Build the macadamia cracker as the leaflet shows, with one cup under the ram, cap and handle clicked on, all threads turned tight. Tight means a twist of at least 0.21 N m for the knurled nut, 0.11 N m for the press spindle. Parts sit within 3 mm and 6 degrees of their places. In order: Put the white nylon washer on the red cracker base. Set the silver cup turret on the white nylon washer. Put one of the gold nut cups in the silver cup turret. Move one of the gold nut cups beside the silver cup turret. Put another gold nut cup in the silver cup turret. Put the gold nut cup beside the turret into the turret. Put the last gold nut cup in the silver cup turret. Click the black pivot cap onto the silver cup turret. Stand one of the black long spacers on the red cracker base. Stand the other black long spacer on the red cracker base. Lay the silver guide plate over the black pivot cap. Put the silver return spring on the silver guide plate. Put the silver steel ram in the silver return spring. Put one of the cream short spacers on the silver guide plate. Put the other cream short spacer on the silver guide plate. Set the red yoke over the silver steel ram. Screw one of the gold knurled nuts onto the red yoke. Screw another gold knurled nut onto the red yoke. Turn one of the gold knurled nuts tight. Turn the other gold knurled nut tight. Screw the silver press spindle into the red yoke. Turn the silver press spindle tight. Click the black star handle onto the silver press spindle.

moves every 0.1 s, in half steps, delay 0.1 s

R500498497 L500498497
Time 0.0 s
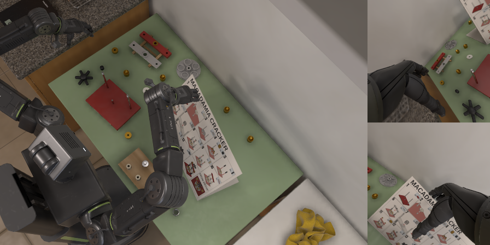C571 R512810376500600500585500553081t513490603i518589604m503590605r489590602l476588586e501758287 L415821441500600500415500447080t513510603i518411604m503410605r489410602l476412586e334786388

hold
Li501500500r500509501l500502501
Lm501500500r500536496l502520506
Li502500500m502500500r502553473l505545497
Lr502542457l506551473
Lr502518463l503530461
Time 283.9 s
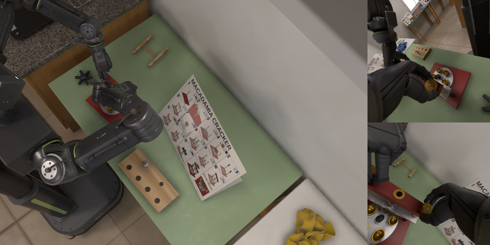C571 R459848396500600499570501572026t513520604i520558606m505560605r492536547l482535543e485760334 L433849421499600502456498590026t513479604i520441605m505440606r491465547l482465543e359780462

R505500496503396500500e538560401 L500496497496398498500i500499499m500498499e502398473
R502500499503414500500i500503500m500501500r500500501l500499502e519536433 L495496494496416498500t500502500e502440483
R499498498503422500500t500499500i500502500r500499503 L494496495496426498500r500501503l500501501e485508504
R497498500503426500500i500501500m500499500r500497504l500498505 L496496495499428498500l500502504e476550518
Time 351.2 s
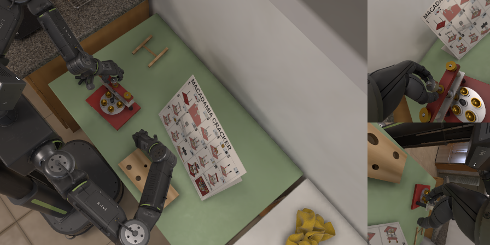C571 R481851354515571569401511510045t513511604i520567606m505568606r492534555l482532550e475793257 L447840409499600499412499452031t513482604i520439605m505439605r492466555l482467550e382758447

L496498498503350500500e601434355
L496498501503350500500
L496496501503360500500e569492405
L494498499501400502500
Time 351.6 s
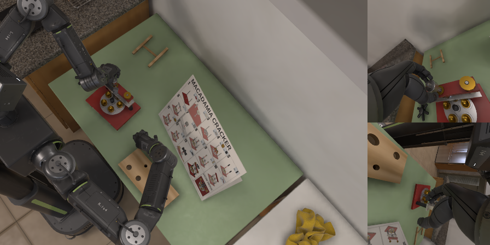C571 R481851354515571569401511510045t513511604i520567606m505568606r492534555l482532550e476793257 L447840408501600499476499403030t513482604i520439605m505440605r492466556l482467550e398750427

L496498498501446502500
L496498498501480502500
hold
hold
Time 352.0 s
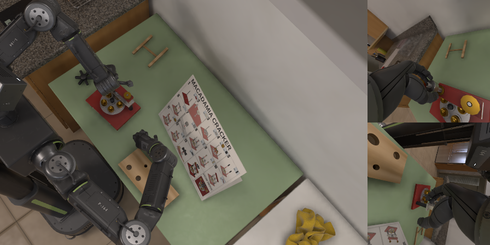C571 R481851354515571569401511510045t513511604i520567606m505568606r492534555l482532550e476793257 L447840408500600500520500402030t513482604i520439605m505440605r492467556l482467550e403750421

hold
L497500500500504500500t500495500i500505500m500505500
L497500500500508500500
L497500500500518500500i500505500m500505500
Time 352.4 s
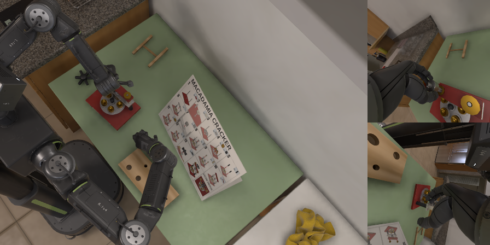C571 R481851354515571569401511510045t513511604i520567606m505568606r492534555l482532550e476793257 L447840408500600500519500402026t513480604i520442605m505442605r492467556l482467550e404750421

L497500500500534500500t500501500i500505500e489504521
L497500500500572500500t500495499i500503499m500502499r500500499e474488525
L497500500500608500500t500489497i499505498m500505498r500500498l500500498e455476534
L496500498498634501500t501484496i499506498m500506497r500500497e438482560
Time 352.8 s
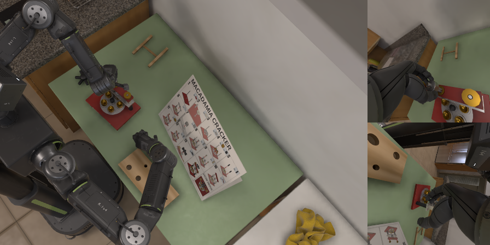C571 R481851354515571569401511510045t513511604i520567606m505568606r492534555l482532550e476793257 L447840409500600500495500400023t513480604i520444605m505444605r492466555l482467550e402750423

L496498498498644501500l501500498e420518603
L497498500499648498500i499507498m500507497r500500498l501500498
L496500501499648498500r500500498
L494500499499648498500m500507498r500500498l500500498e399530589
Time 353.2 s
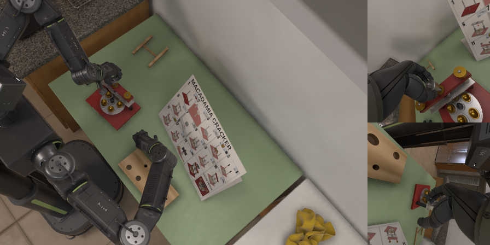C571 R481851354515571569401511510045t513511604i520567606m505568606r492534555l482532550e476793257 L447840408499600500424499434021t513478604i520444605m505445605r492467552l483467547e390750436

L496498498499644498500e403542581
L494498499499624498500r500500498l500500498e423544564
L496498501498598497500
L494500499498578497500
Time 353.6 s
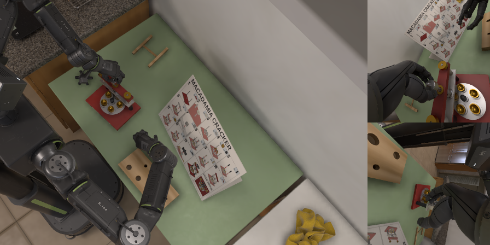C571 R481851354515571569401511510045t513511604i520567606m505568606r492534555l482532550e475793257 L447840408498600501400498506021t513477604i520443605m505444605r492467550l482467545e375755449

L496500498499568498500r500499498l500499498e501470482
L497498500499566498500
L500498500499568498500
L500498500497572500500
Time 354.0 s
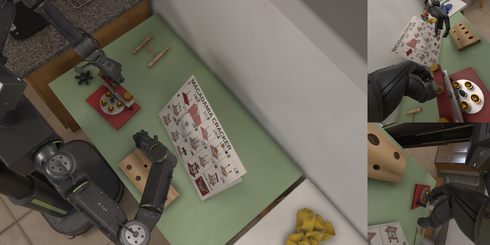C571 R482851354515571569401511510045t513511604i520567606m505568606r492534555l482532550e475793257 L447840408499600501411499545021t512477604i519443605m504444605r492466548l482466543e373753449

L497498500497578500500
L496500501498596501500r500499499l500499500e508622537
L496500501499618498500
L497500500497636500500e562586493
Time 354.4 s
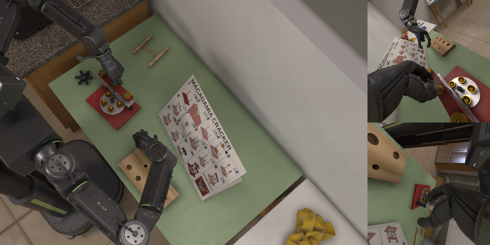C571 R481851354515571569401511510045t513511604i520567606m505568606r492534555l482532550e475793257 L447840408499600501440498580021t513478604i520444605m505444605r492465547l482465543e371771457

L497500500496644498500
L496498498497616500500r499499500
L496498498497572500500
hold
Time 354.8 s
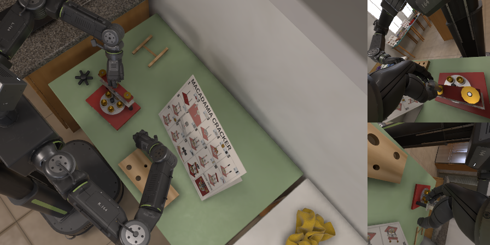C571 R482851354515571569401511510045t513511604i520567606m505568606r492534555l482532550e475793257 L447841408500600499507501600021t513478604i520444605m505445605r491465547l482465543e381783455

L494498499
hold
hold
L497498500502484499500t500491498i500505499m500505498
